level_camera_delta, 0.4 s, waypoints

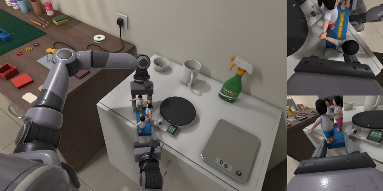R 28 663 401, -9 21 97, 99 -2 10, 56. L 17 664 521, 3 87 -50, -100 -1 -7, 56. Camera 683, 3 74 67, 100 -4 0

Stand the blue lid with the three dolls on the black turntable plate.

R501490500500500500490 L501492500500500500490
